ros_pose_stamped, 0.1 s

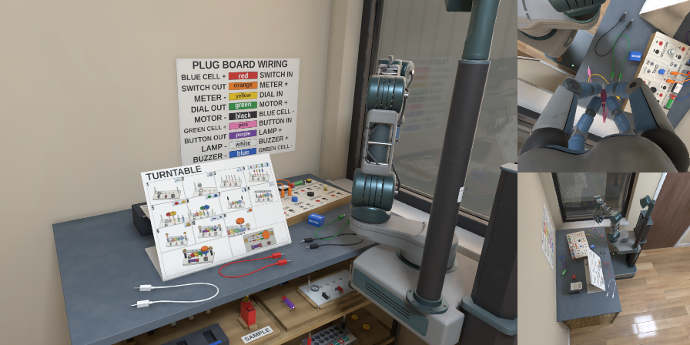R 357 -99 279, -5 26 -96, 95 -27 -13, 17, tips 0 -18 158, 18 0 157, 0 18 157, -18 0 157. Base. Camera -468 866 610, 81 -49 -33, -51 -86 2
pose: {position: {x: 0.3573, y: -0.0991, z: 0.2795}, orientation: {x: -0.795, y: -0.591, z: -0.058, w: 0.123}}
gripper: {position: 0.0166}
thumb: {thumb_x: 0.0000, thumb_y: -0.0180, thumb_z: 0.1576}
index: {index_x: 0.0179, index_y: 0.0000, index_z: 0.1573}
middle: {middle_x: 0.0000, middle_y: 0.0176, middle_z: 0.1574}
ring: {ring_x: -0.0178, ring_y: 0.0000, ring_z: 0.1570}
base: {forward: 0.0000, left: 0.0000, turn_left: 0.000}

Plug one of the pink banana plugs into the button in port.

pose: {position: {x: 0.3576, y: -0.0994, z: 0.3270}, orientation: {x: -0.797, y: -0.600, z: -0.062, w: 0.014}}
gripper: {position: 0.0018}
thumb: {thumb_x: 0.0000, thumb_y: -0.0179, thumb_z: 0.1576}
index: {index_x: 0.0177, index_y: 0.0000, index_z: 0.1573}
middle: {middle_x: 0.0000, middle_y: 0.0014, middle_z: 0.1490}
ring: {ring_x: -0.0023, ring_y: 0.0000, ring_z: 0.1490}
base: {forward: -0.0001, left: 0.0000, turn_left: 0.000}
